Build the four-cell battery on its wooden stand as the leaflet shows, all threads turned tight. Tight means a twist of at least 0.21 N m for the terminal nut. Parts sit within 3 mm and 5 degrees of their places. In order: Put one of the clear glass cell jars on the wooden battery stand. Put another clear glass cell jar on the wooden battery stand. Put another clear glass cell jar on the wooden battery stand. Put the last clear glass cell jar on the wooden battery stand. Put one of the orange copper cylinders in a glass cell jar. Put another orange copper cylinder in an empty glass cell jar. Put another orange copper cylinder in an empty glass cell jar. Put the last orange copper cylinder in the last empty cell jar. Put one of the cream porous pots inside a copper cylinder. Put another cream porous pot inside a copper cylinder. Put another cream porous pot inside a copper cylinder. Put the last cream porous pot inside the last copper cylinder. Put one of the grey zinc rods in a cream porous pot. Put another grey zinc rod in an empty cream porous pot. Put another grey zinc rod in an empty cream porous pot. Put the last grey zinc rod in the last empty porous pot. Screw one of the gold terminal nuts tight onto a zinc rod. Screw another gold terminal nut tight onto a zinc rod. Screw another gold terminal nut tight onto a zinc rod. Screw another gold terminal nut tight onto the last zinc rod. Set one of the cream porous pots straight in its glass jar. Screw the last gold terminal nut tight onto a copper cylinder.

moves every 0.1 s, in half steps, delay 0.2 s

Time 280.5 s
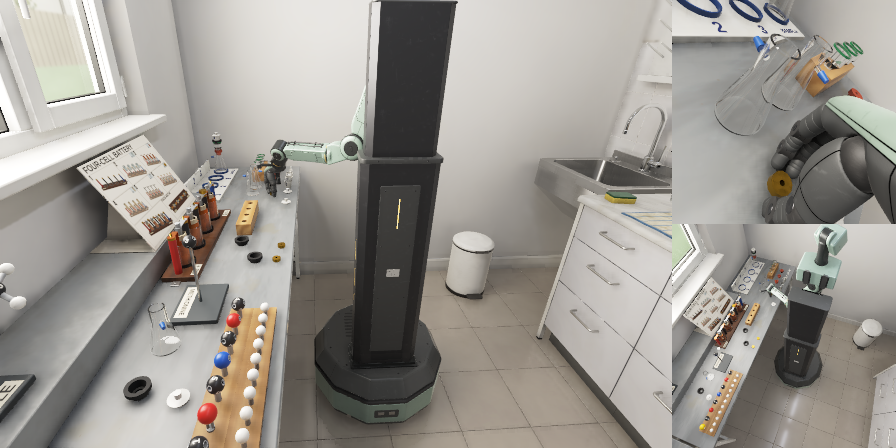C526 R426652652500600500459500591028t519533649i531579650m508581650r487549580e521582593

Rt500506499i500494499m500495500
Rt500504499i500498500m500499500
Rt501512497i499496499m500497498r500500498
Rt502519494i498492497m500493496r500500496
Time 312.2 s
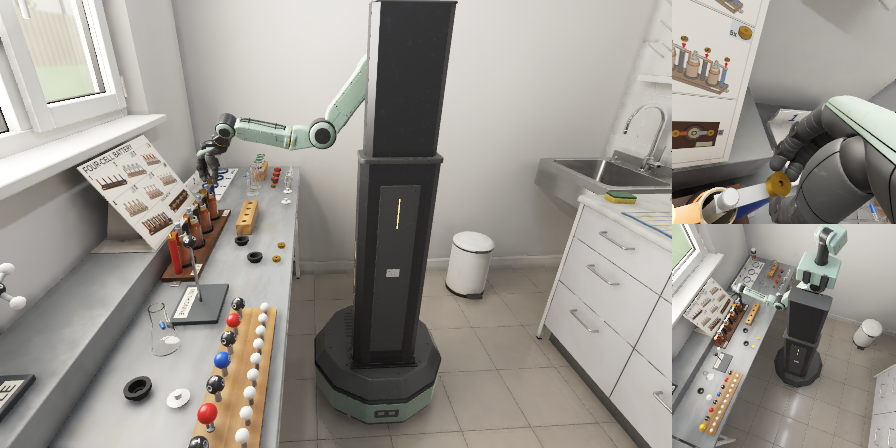C526 R375616591496600503423495564027t514533648i531580650m508579649r487551569e489567578

Rm500499500r500499505
Ri499500500m500499500r500500503
Rt501500500r500500502
hold
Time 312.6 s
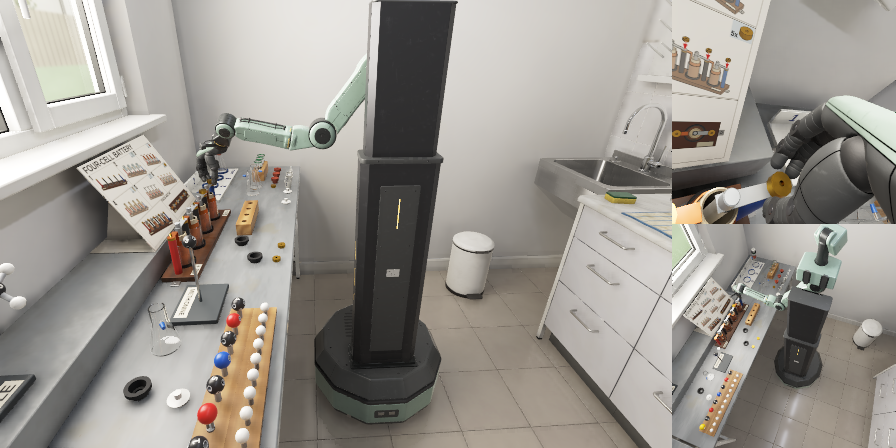C526 R375616591496600503423495564030t518531649i531581650m508581650r487548578e490567578

hold
R501492501
R503480506t500499500i500501500m500502500
R511468520500502500500t500496500i500505500m500505500
R521464538t500495500i500505500m500506500
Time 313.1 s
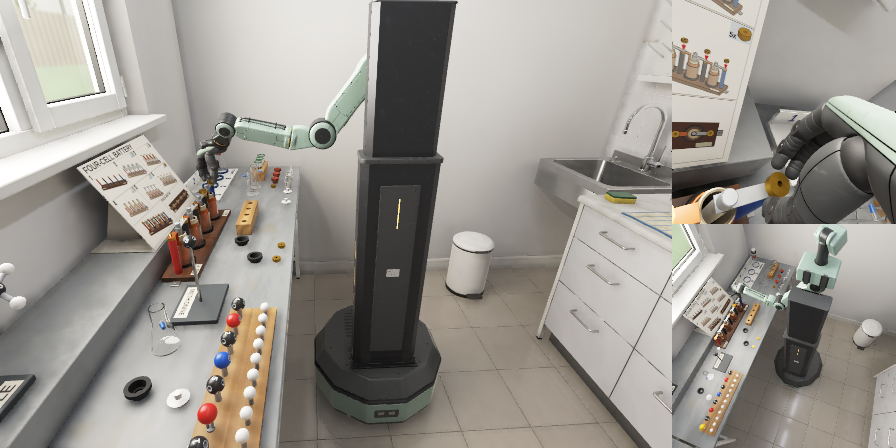C526 R376614592496600503423495564031t519531649i530581650m508581650r487548579e490567578

R534478562499502499500
R545498582
R549512592499504499500i500501500
R549516595
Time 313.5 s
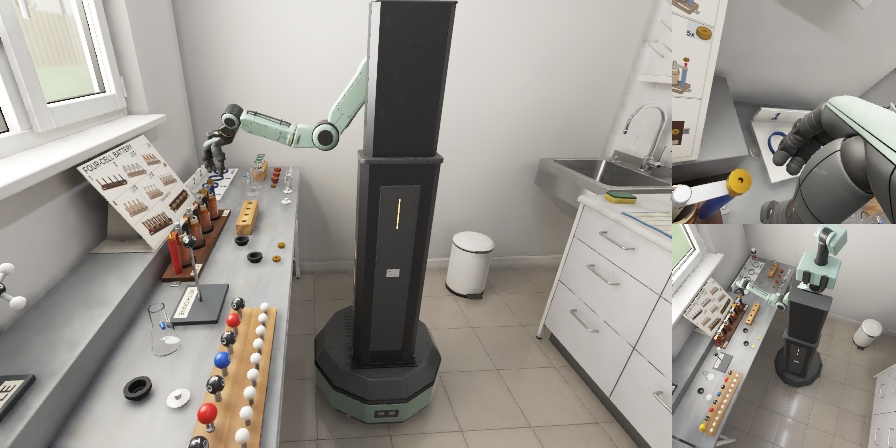C526 R383609604497600503424496565041t519526649i530586650m509587650r487548579e495570583

R551516596500504497500
R551518596500504497500
R549516595499504499500
R552516595499504499500
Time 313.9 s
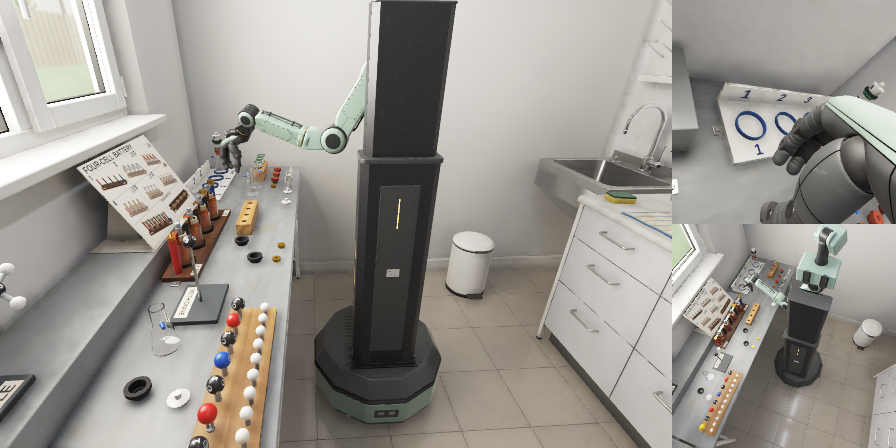C526 R394613626498600502426497568042t519526649i530587650m509587650r487548579e503575591

R551516596500504497500
R551518596500504497500
R549516595499504499500
R551516593499504499500
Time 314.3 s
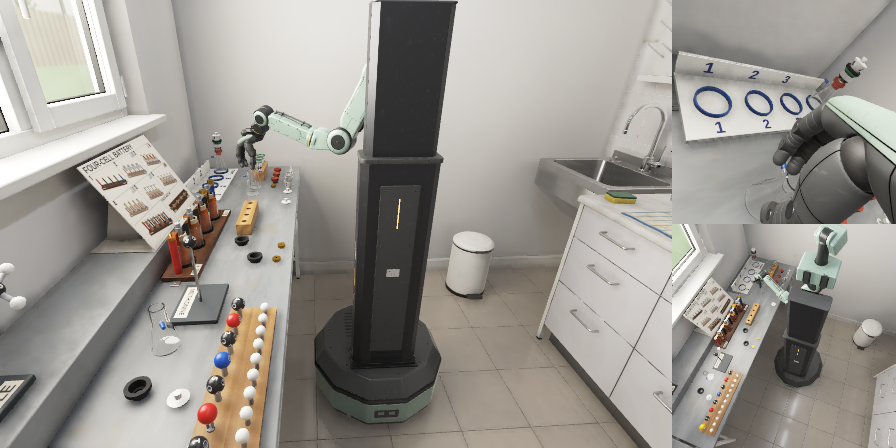C526 R405617647499600501428499570042t519526649i530587650m508587650r487548579e509576597

R552518595
R551520593501504499500
R545536582
R535556567
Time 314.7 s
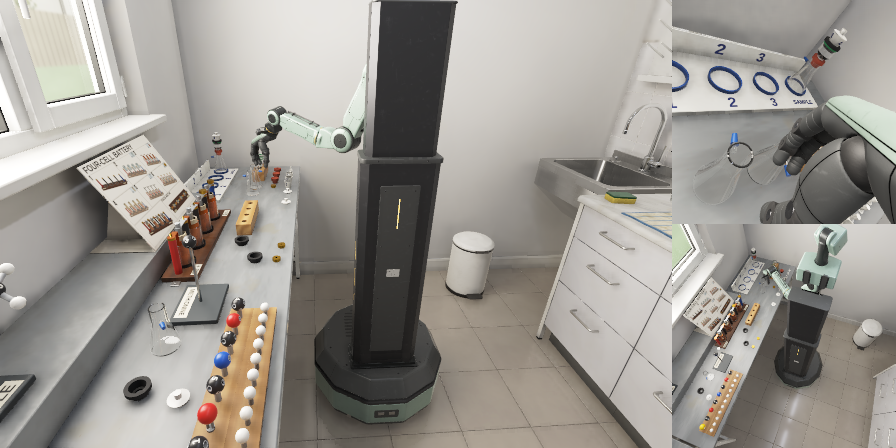C526 R416621668500600500430500571042t519526649i530587650m508587650r487548579e513577604

R524570544500502500500
R513574524
R506560509
R503538503
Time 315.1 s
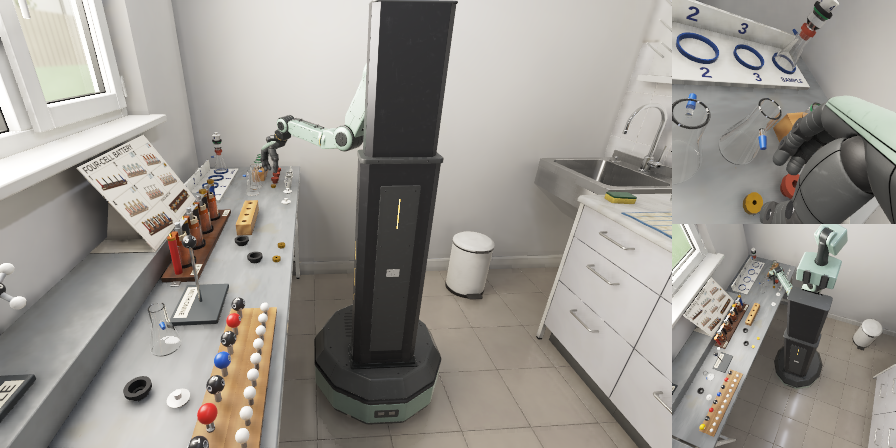C526 R422635679501600499431501572042t519526649i530587650m508587650r487548579e515576608

R501518501
hold
hold
R499506499
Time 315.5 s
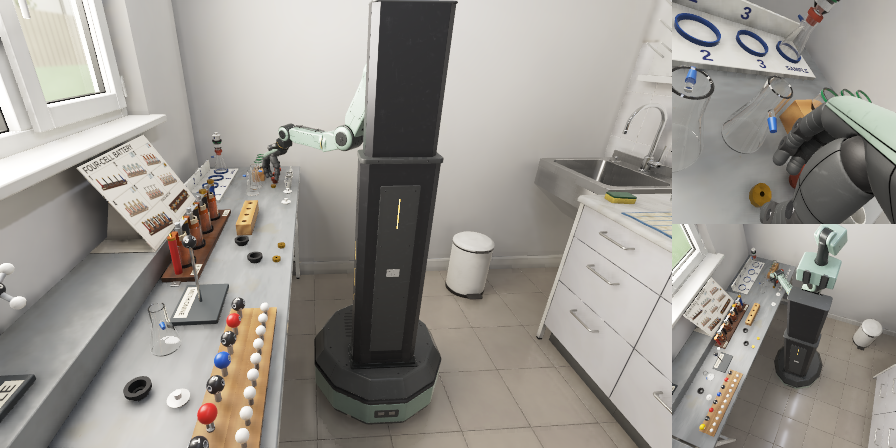C526 R423640679500600500431501572042t519526649i530587650m508587650r487548579e515576608

R499514499
R499526499
R500534500
R501538499503500500500
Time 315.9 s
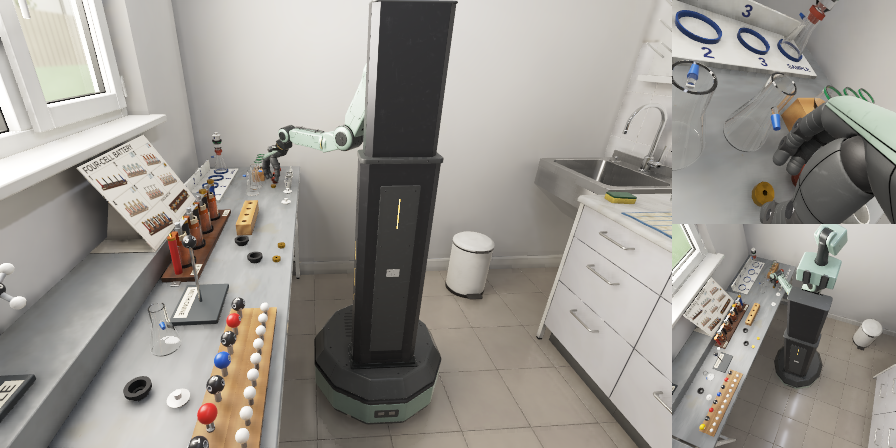C526 R422644679500600500431501572042t519526649i530587650m508587650r487548579e514576609

R500534500t500502500i500498500m500499500
R500526500500500500500t500505500i500495500m500495500
R500516500t500505500
Rt500505500i500495500m500495500
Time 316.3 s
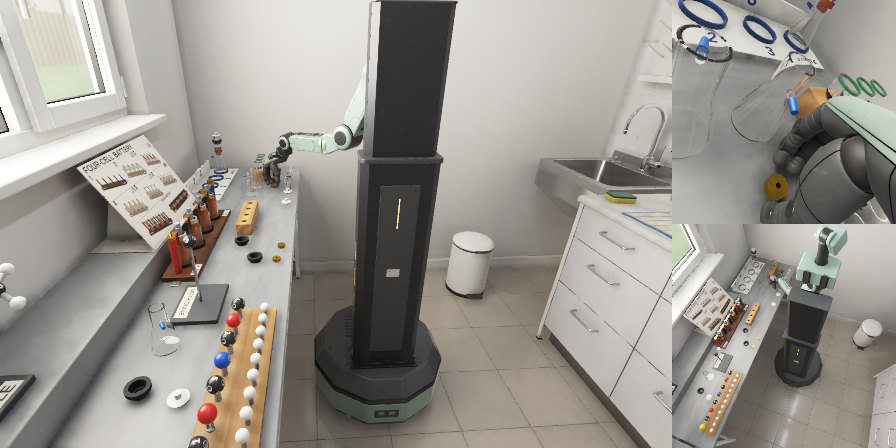C526 R422651679501600501431500572038t519528649i530584650m508585650r487548579e513575609

Rt500504500i500495500m500495500
Rt500504500i500495500m500495500
Rt500504500i500495500m500495500
Rt500504500i500495500m500495500
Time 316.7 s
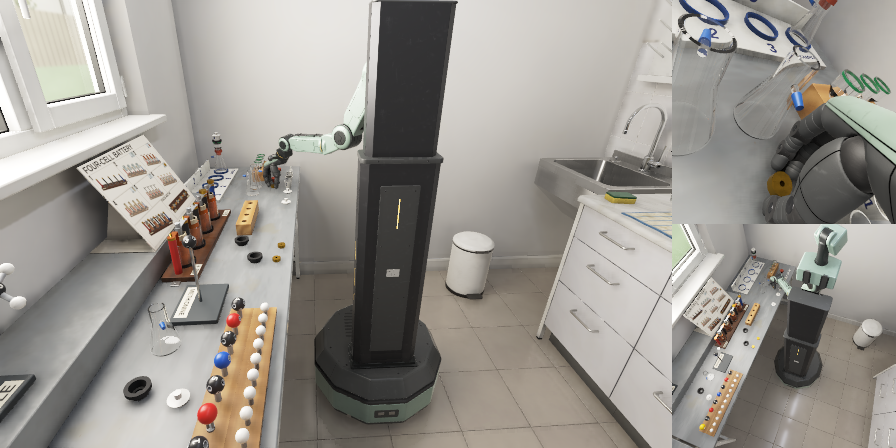C526 R423652679501600500431500572025t519534649i530578650m508578650r487548579e513575609

Rt500499500i500495500m499500500
Rt500502500i500499500m500499500
Rt501510497i500497498m500496498r500500499
Rt502517495i499495497m500493497r500500496
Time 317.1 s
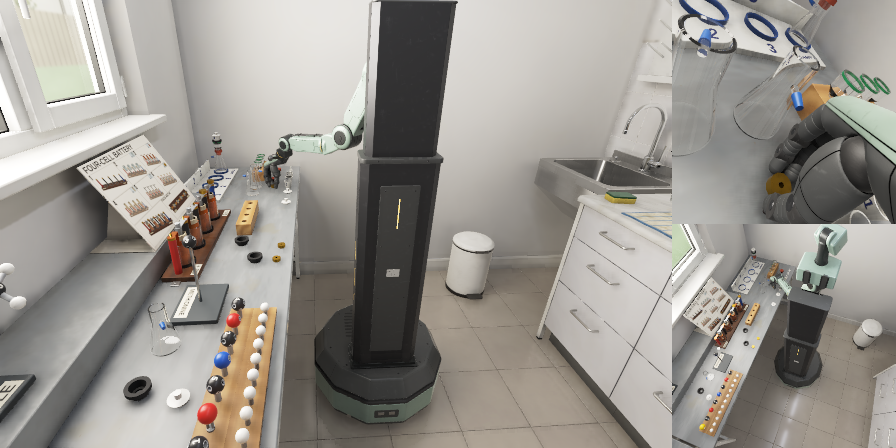C526 R423652679501600500431500572022t519534649i531574650m508576650r487548579e513575609

Rt501513496i499495498
R500498500t501513496i499493498r500500496
R499488499t501513497r500500497
R499474499r500500497
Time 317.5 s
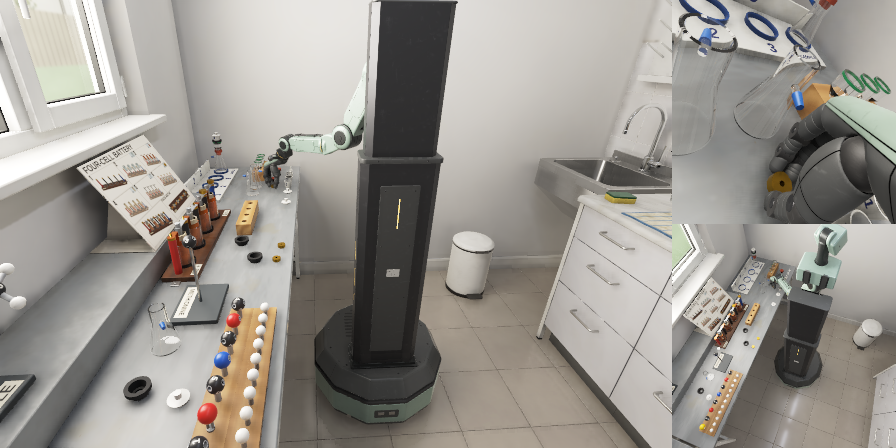C526 R423652679501600500431500572019t520537648i531574649m508576650r487548575e513575609

R499450496r500501497
R496428493500498500500
R493410490500496500500t501515495m499492497r500501497
R489402483501494499500t502517495i498492498m499491497r500501497
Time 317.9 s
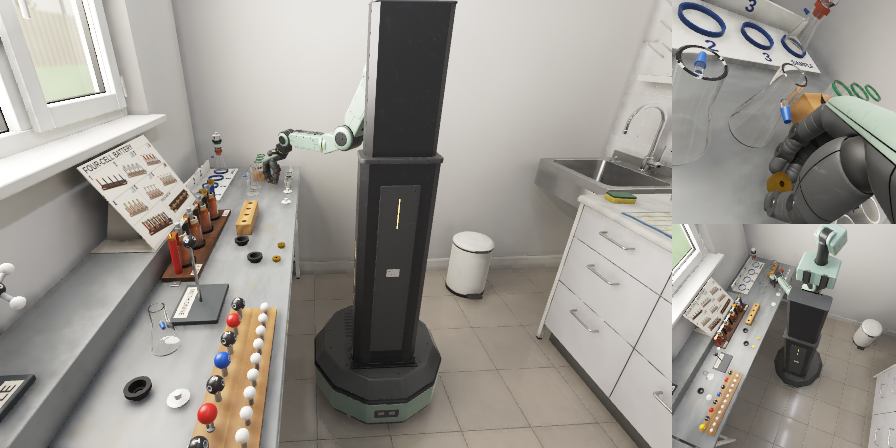C526 R422642678500600501431500572019t520537649i531574649m508576649r487549571e515577608

R479412465500490497500t502519494i498491497
R468432445499482499500m500490496r500501498
R456454428499476499500r500502499
R448468414499472499500
